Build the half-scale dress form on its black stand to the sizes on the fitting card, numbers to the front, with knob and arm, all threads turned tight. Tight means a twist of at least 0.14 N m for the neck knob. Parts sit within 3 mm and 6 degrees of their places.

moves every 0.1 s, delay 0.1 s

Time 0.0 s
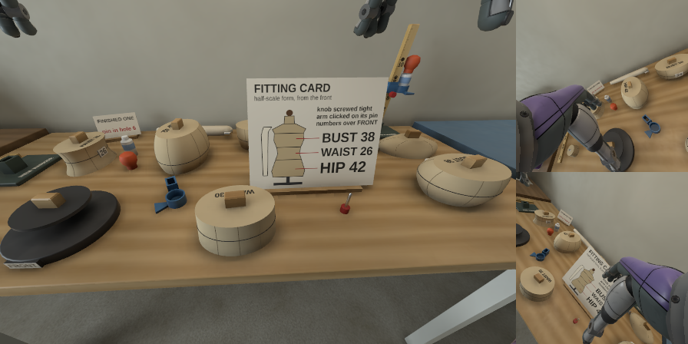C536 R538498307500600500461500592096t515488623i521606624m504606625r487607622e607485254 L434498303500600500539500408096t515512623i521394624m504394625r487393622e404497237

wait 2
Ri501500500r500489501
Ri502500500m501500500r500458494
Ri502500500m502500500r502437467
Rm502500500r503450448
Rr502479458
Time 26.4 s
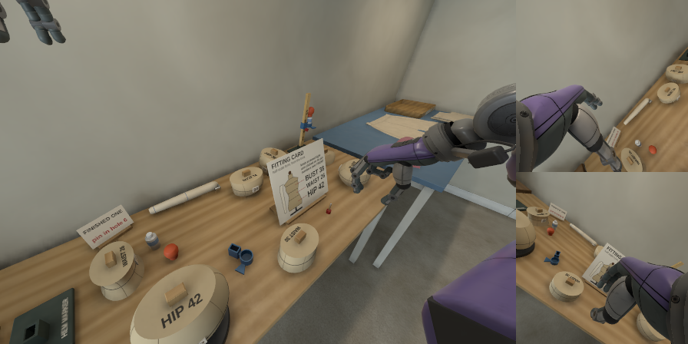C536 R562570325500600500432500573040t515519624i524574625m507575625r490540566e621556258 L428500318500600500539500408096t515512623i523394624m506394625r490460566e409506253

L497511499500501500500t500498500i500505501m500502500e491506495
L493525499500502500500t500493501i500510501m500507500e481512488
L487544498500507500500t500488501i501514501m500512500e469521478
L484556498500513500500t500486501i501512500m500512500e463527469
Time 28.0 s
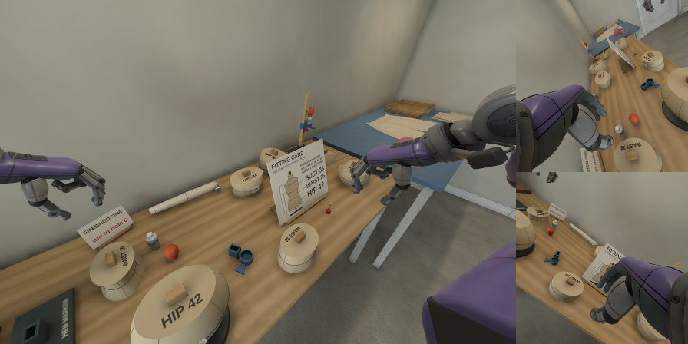C536 R562570325500600500432500573040t515519624i524574625m507575625r490540566e620556258 L406578314501600501435502424035t515478624i524428625m506427625r490460566e387552228

L487563498500517500500m500499501e506522501
L489562499500511501500e506521502
L494550499500506501500e506518501
L498533499e504512499
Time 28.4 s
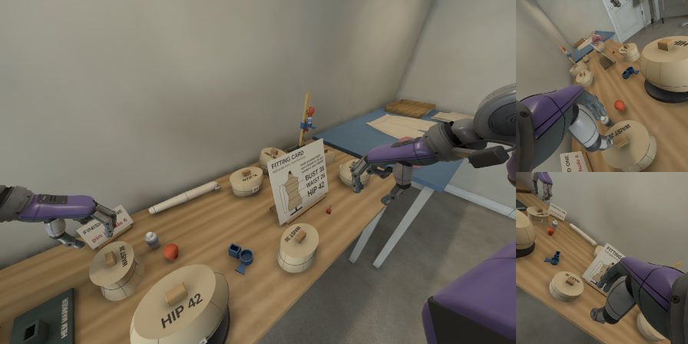C536 R562570325500600500432500573040t515519624i524574625m507575625r490540566e621556258 L401602313502600501422502437039t515480624i523426625m506426626r490460567e389559228

L500515500
hold
hold
L500499500
hold
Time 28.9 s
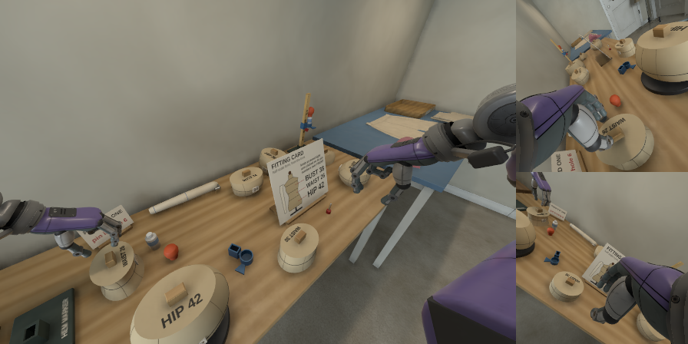C536 R562570325500600500432500573040t515519624i524574625m507575625r490540566e620556258 L401606314501600501422501437039t515480624i523426625m506426626r490460567e389561228

hold
L500507500i500501500m500501499
L500515500t501490499i500504500m500505499r500500498
L500523499t500498500i500501500m500502500r500500499
L500526499t500494500i500503500m500503500
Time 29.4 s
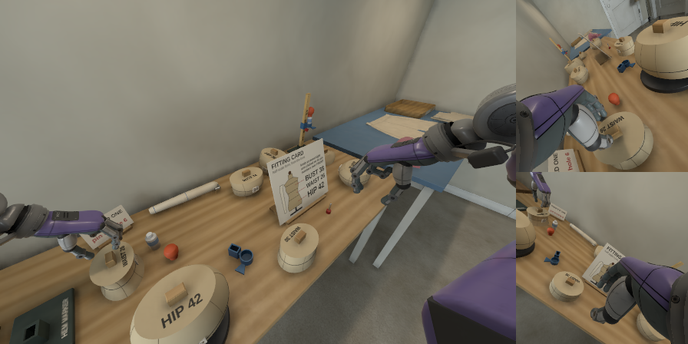C536 R562570325500600500432500573040t515519624i524574625m507575625r490540566e620556258 L401611313501600501422501437031t516475624i523429625m506429625r490460565e390563228

L500522500t501482495i499510498m500510497r500500498
L500515500t500498500i500502500m500502500r500500501
L500507500t499506501i500498501m500498501
L500503500t499513503i501495501m500494502
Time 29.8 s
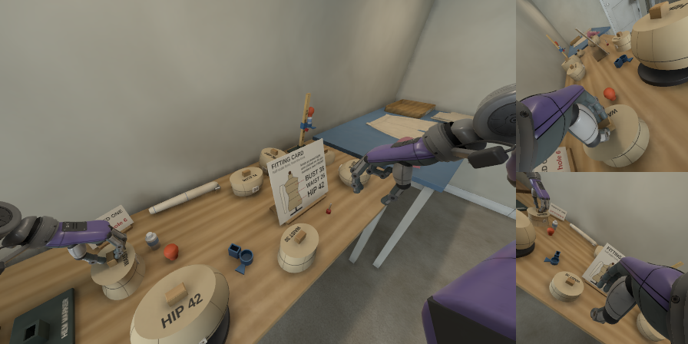C536 R562570325500600500432500573040t515519624i524574625m507575625r490540566e620556258 L401618313501600501422502437024t515471623i523432625m506432625r490460566e392566228

Lt500507501
Lt500502500m500499500
Lt500495500i500503500m500503500
Lt500489500i500509500m500509500
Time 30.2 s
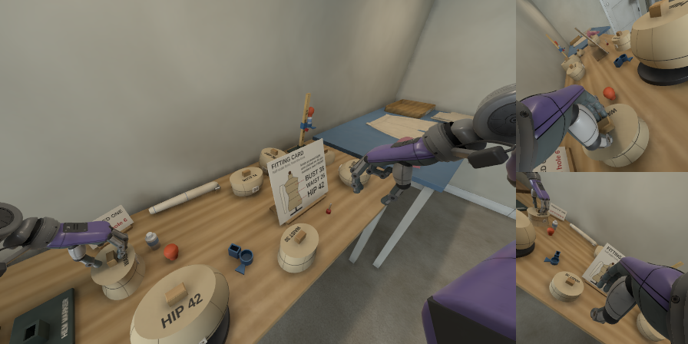C536 R562570325500600500432500573040t515519624i524574625m507575625r490540566e620556258 L401618313501600501422501437031t515476624i524430625m506430625r490460566e392566228

Lt500489500i500512500m500512500
Lt501491498i499504499m500505498r500500499
Lt502482493i498507497m500507496r500500497
Lt504469485i498512494m499512493
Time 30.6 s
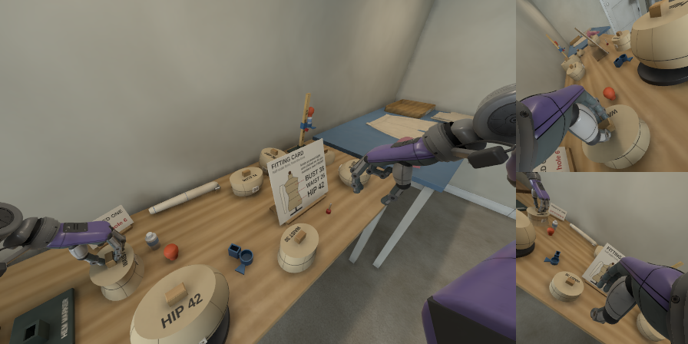C536 R562570325500600500432500573040t515519624i524574625m507575625r490540566e620556258 L401618313501600501422501437014t515466624i523437625m506437624r490460565e392566228

L500498500t504469485i498516494m499514493r500500497
L500488500i498518493m499517492r500500497
L500474500
L502454499500504500500r500500497
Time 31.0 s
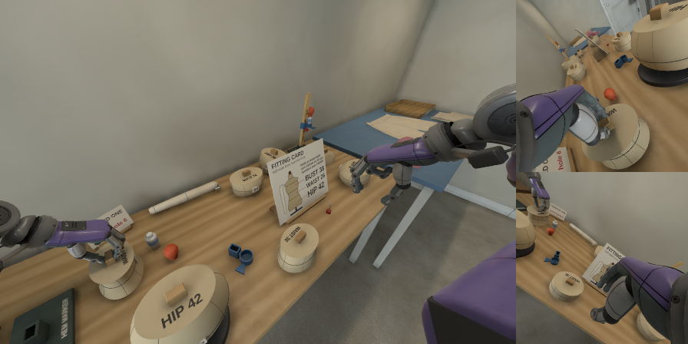C536 R562570325500600500432500573040t515519624i524574625m507575625r490540566e621556258 L401613313501600501422501437012t516464623i524437625m506438624r490460561e391565228

L506441497500510499500t503470485e493474506
L511438495500517499500r500499497
L516444492500524500500
L523452490500529500500
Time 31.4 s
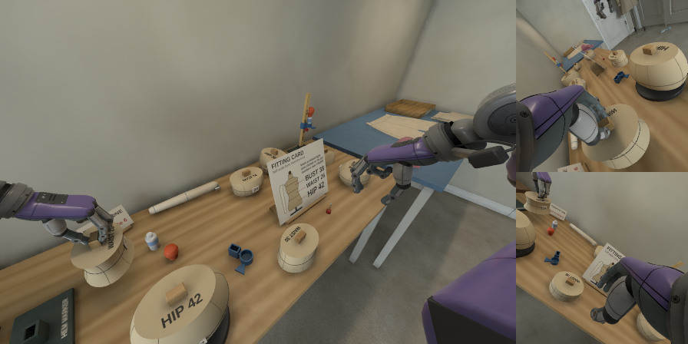C536 R562570325500600500432500573040t515519624i524574625m507575625r490540566e621556259 L405590311502600501410502456012t516464623i524438625m507438624r490459558e389555232

L527459487500531500500r500499498
L531466486499532500500
L533472485499532500500
L536477483499534499500e509486518
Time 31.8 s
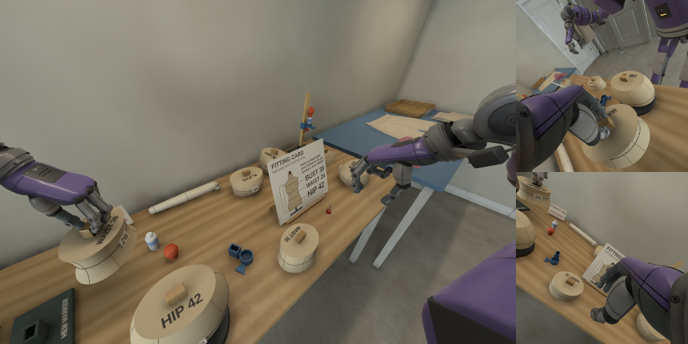C536 R562570325500600500432500573040t515519624i524574625m507575625r490540566e621556259 L417575306501600500400501499012t516464623i524438625m507438624r490458556e392549240

L537481482500533499500e506480514
L539484482500533500500e506476513
L541487481500533500500e507475513
L544491479499532500500e509478514
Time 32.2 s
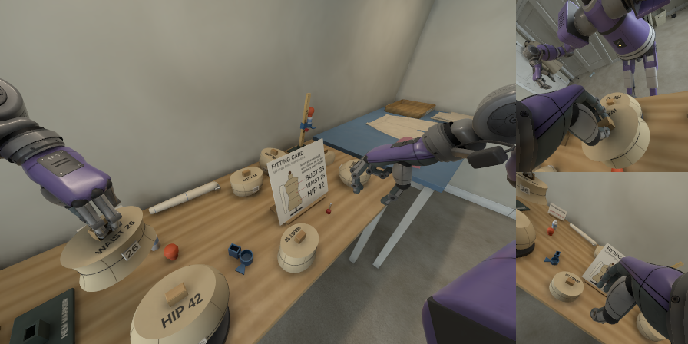C536 R562570325500600500432500573040t515519624i524574625m507575625r490540566e621556258 L433568298501600500411501545012t516464623i524438625m507438624r490458556e395540246

L545493478499529499500e510481513
L551496476499526499500e513487516
L551499476500521500500
L544504478500515500500
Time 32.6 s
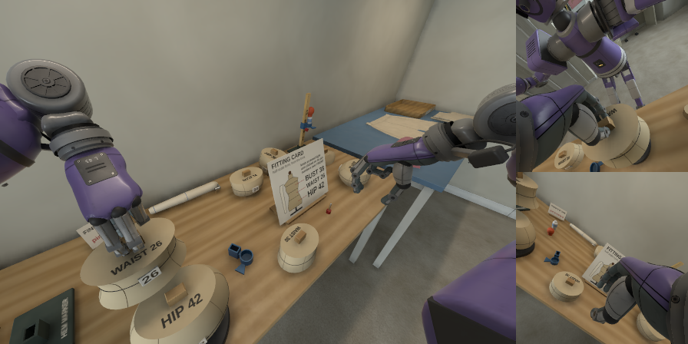C536 R562570325500600500432500573040t515519624i524574625m507575625r490540566e621556259 L453566289501600499433501574012t516464623i524438625m507438624r490458556e400535252

L530507485500507499500
L516512493
L505513498
L501509500
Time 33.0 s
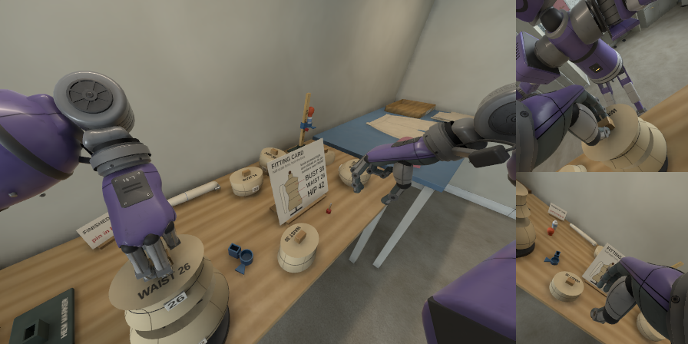C536 R562570325500600500432500573040t515519624i524574625m507575625r490540566e621556259 L462570285501600499438501579012t516464623i524438625m507438624r490458556e402538255

hold
hold
hold
L499501501499501500500
L498503502498501499500
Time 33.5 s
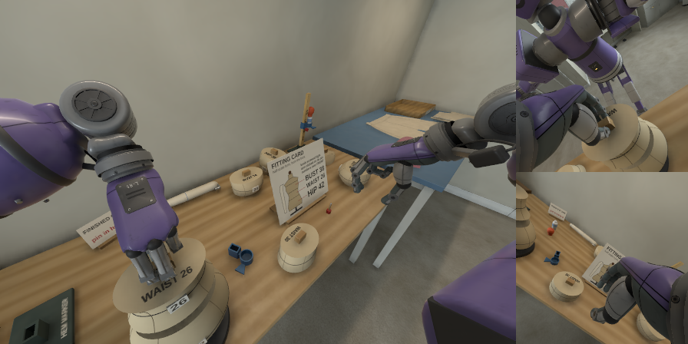C536 R562570325500600500432500573040t515519624i524574625m507575625r490540566e621556259 L462571285502600499438502579012t516464623i524438625m507438624r490458556e402538255

L498505502498501499500
L499505501499501500500
L499506500
L500506500
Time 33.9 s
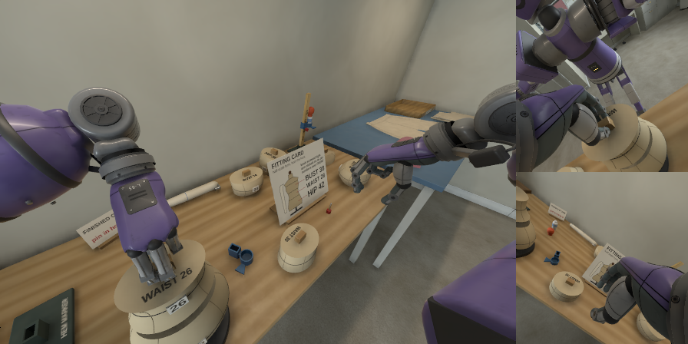C536 R562570325500600500432500573040t515519624i524574625m507575625r490540566e620556258 L461573286502600497439504579012t516464623i524438625m507438624r490458556e402540255

L500506500
L500505500
L500506500e499499499
L500506500
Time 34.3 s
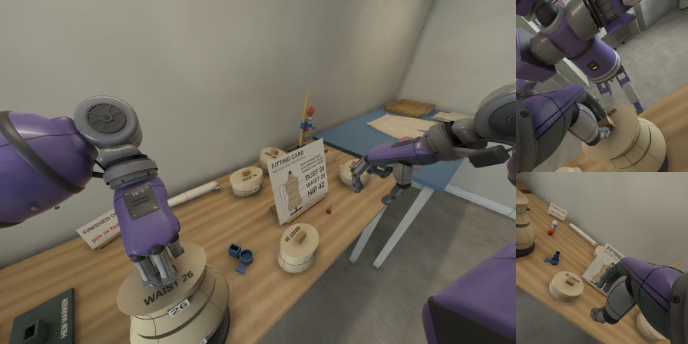C536 R562570325500600500432500573040t515519624i524574625m507575625r490540566e620556258 L461576286502600497439504579012t516464623i524438625m507438624r490458556e402541255

L500505500
L500506500
L500506500
L500506500
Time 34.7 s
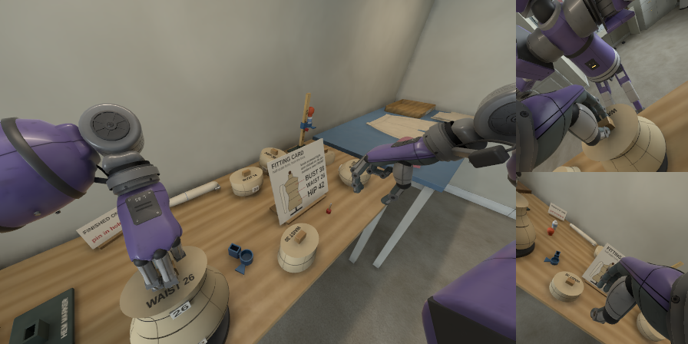C536 R562570325500600500432500573040t515519624i524574625m507575625r490540566e620556258 L461578286502600497439504579012t516464623i524438625m507438624r490458556e402542255

Lt502470486r500499500
hold
L500500500
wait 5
Lt501481493i498511497m499510496
Lt500497499i500502499m500502499
L500499500t500501500i500499500m500499500
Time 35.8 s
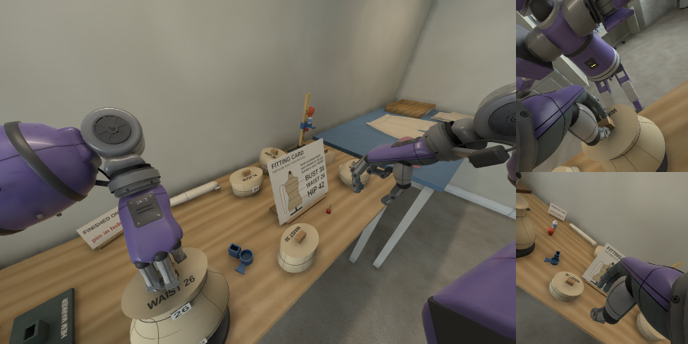C536 R562570325500600500432500573040t515519624i524574625m507575625r490540566e620556259 L461579286502600497439504579013t515465623i524437625m506437625r490457556e402542255

L500498500t500501500i500498500m500499500
L500494500t500501500i500498500m500498500
L500488500t500502500i500498500m500498500
L500478500t500510500i500493500m500493500r500501503
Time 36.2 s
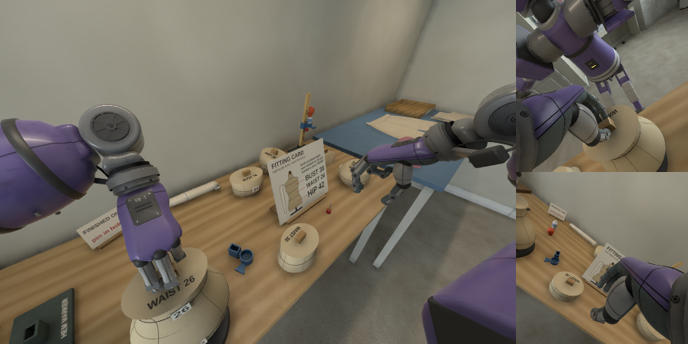C536 R562570325500600500432500573040t515519624i524574625m507575625r490540566e621556258 L461577285502600497439504579018t515468624i525435625m507435625r490457556e402541255

L500471500t500513500i500490500m500491500r500502506
L500475500i499493500r500503507
L500483500r500501505
L500491500t500502501r500500504
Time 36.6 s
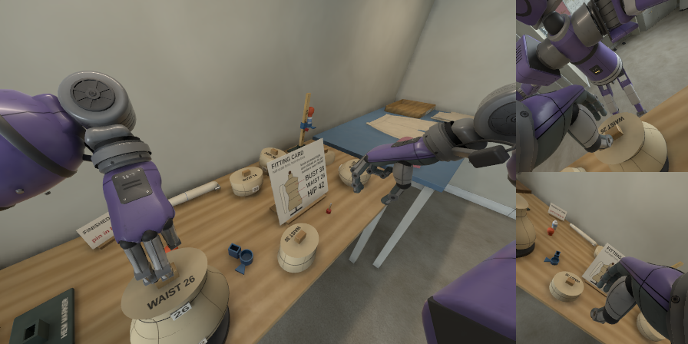C536 R562570325500600500432500573040t515519624i524574625m507575625r490540566e620556259 L461567286502600497439504579039t515480624i524426625m507426625r490460563e403536256

hold
Lr500500502
hold
R500499500
R500494500e498500502 L501495500e504508502
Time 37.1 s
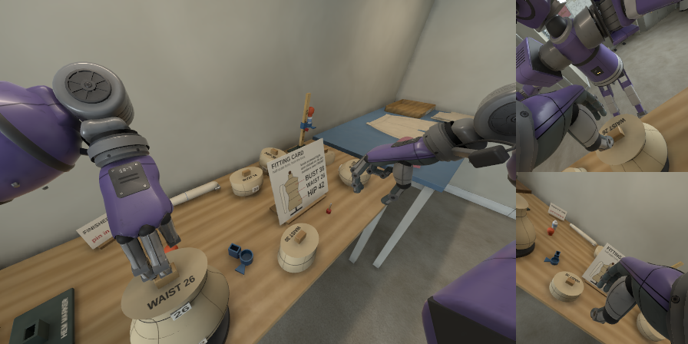C536 R562570325500600500432500573040t515519624i524574625m507575625r490540566e620556259 L461566286502600497439504579040t515481625i524426625m507426625r490459566e403536256

R500486500e496497504 L501486500e509514504
R500478500501500500500e496490504 L500477500501500500500e513510504
R500472500501500500500e497485505 L499472500e512498502
R500469500e497481505 L500470500e509483500
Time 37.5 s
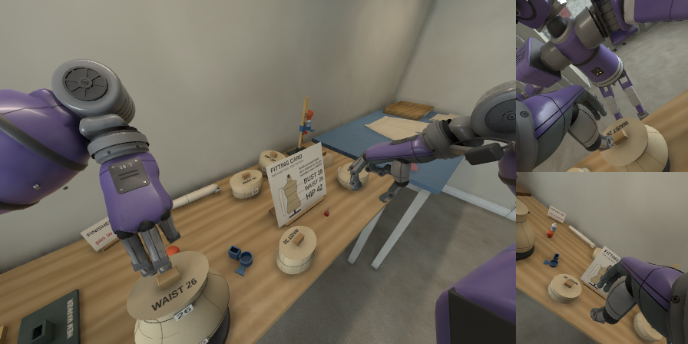C536 R561568327500600501432499573040t515519624i524574625m507575625r490540566e618560262 L460565287502600498439503579040t515481625i524426625m507426625r490459566e406546259

R500473500e498480504 L500473500e506474497
R500477500500500500500e498480501 L501476500e504471495
R500480500e498481499 L500480500e504473494
R500485500e498483498 L500486500e504475492
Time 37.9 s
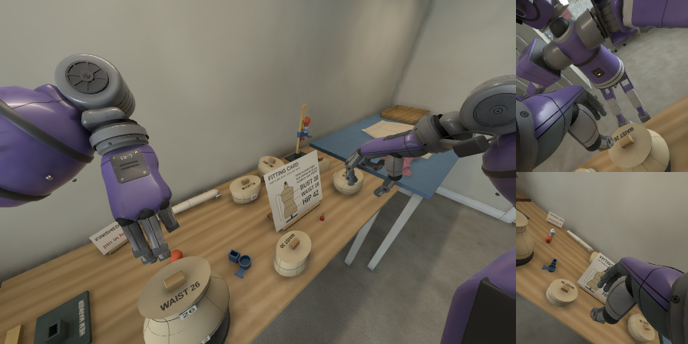C536 R559569331500600501432499573040t515519624i524574625m507575625r490540566e616563267 L459565291502600498439503579040t515481625i524426625m507426625r490459566e407546261

R500495500499500500500e498490498 L500495501499500500500e503485494
R500502500e498498499 L500502501
R500503500499500500500e499502501
Re499500502
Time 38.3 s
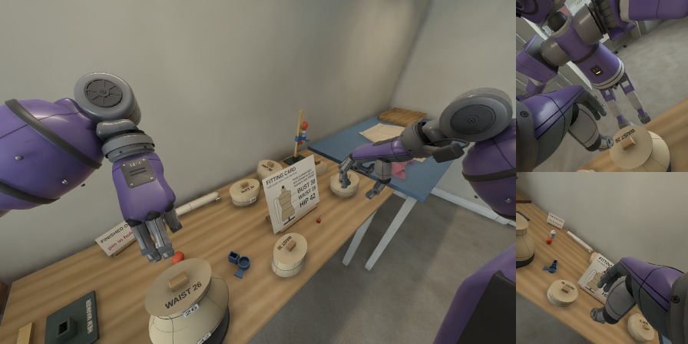C536 R558573333500600500432500573040t515519624i524574625m507575625r490540566e614565269 L458569294502600496439504579040t515481625i524426625m507426625r490459566e407547262

hold
hold
hold
B501498500
B501496500
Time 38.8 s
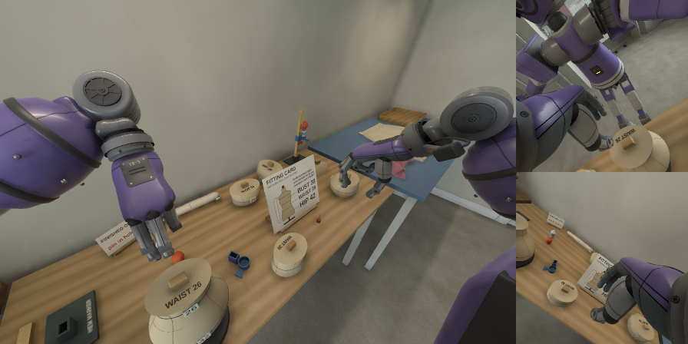C536 R558573333500600500432500573040t515519624i524574625m507575625r490540566e614565269 L458569294502600497439504579040t515481625i524426625m507426625r490459566e407547262

B502493500
B502492500
B502490500
B503488500
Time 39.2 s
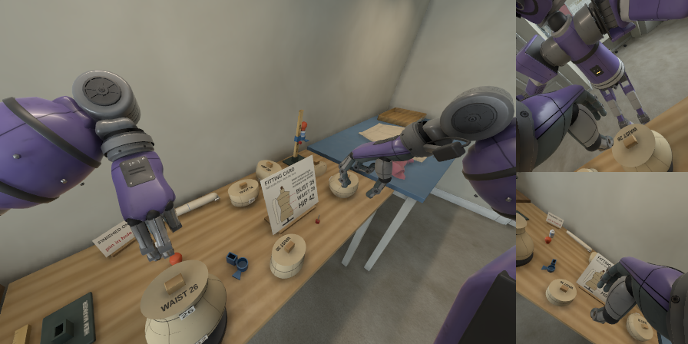C536 R558572333500600500432500573040t515519624i524574625m507575625r490540566e614565269 L458569294502600497439504579040t515481625i524426625m507426625r490459566e407547262

B504486500
L500500500 B504484500
B504482500
B505481500
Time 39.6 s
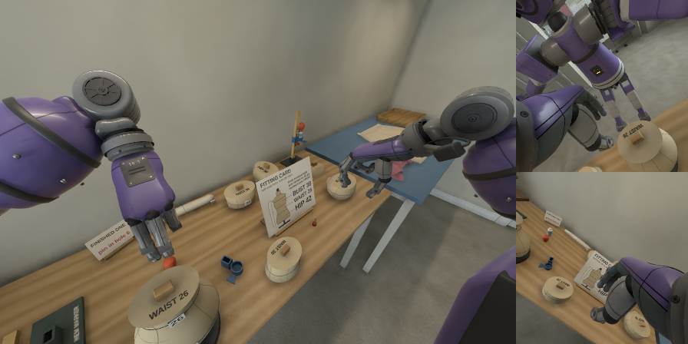C536 R558572333500600500432500573040t515519624i524574625m507575625r490540566e615565269 L458569294502600497439504579040t515481625i524426625m507426625r490459566e407547262

B506479500
B506477500
B506476500
B507474499
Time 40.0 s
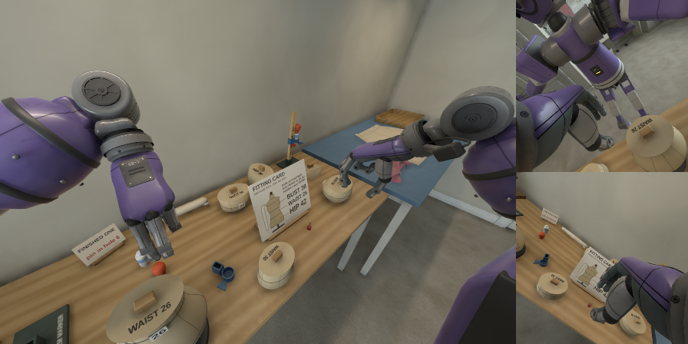C536 R558572333500600500432500573040t515519624i524574625m507575625r490540566e615565270 L458569294502600497439504579040t515481625i524426625m507426625r490459566e408547263

B507473499
B507470500
B508469500
B509468500
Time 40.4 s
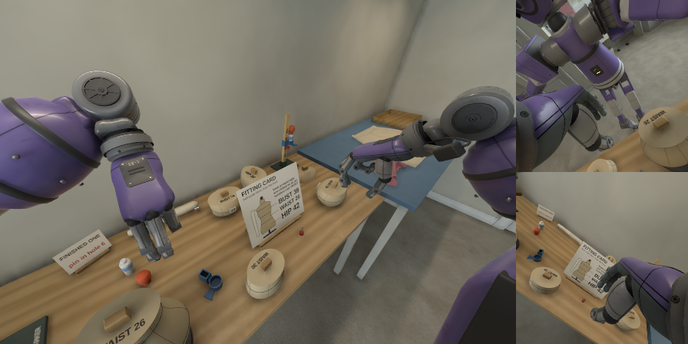C536 R558572333500600500432500573040t515519624i524574625m507575625r490540566e616565270 L458569294502600497439504579040t515481625i524426625m507426625r490459566e408547263

B509467500
B509465500
B509464500
B509463500
